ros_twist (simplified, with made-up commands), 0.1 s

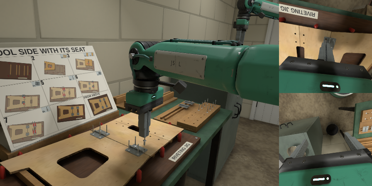R 458 -343 320, 0 0 -100, 0 100 0, 110. L 500 548 82, 0 -1 -100, 1 100 -1, 1. Base. Camera 218 972 338, 56 -78 -27, -81 -59 4

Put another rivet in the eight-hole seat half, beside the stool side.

right_twist: {linear: {x: 0.000, y: 0.000, z: 0.000}, angular: {x: 0.00, y: 0.00, z: 0.00}}
right_gripper: {position: 0.110}
left_twist: {linear: {x: 0.000, y: 0.000, z: 0.000}, angular: {x: 0.00, y: 0.00, z: 0.00}}
left_gripper: {position: 0.000}
cmd_vel: {linear: {x: 0.000, y: 0.000}, angular: {z: 0.00}}
